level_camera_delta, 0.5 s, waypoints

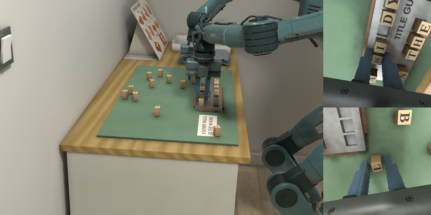R 132 527 1672, -1 100 -1, -100 -1 -2, 25. L 142 523 1452, -1 100 0, 99 1 -11, 18. Base. Camera 562, 1 36 93, 100 -2 0

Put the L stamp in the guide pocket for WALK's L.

R500489500500500500486 L500490500500500500509 B500500500
